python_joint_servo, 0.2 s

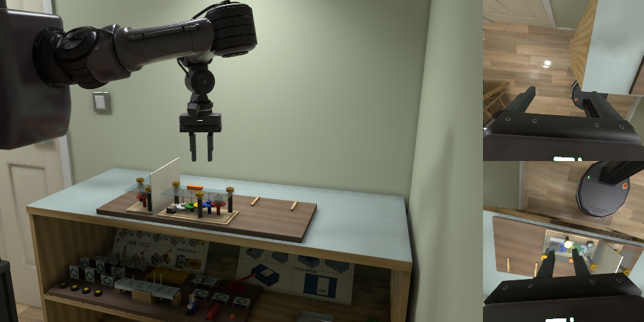R joints 136 76 -139 124 -82 6 117, 371 -342 217, 0 0 -100, -29 96 0, 34. L joints 141 57 -147 92 -78 25 115, 481 420 290, 0 0 -100, 0 -100 0, 110. Torso joints 838. Base. Camera -648 -799 497, 92 31 -25, 32 -95 0
right.servo_j([2.380, 1.321, -2.423, 2.161, -1.423, 0.112, 2.050])
right.gripper.move(0.034)
left.servo_j([2.467, 0.986, -2.571, 1.611, -1.358, 0.436, 2.007])
left.gripper.move(0.110)
torso.move(0.838)
base.move(0.000, 0.000, 0.000)

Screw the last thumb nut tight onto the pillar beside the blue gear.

right.servo_j([2.315, 1.265, -2.417, 2.144, -1.351, 0.100, 1.799])
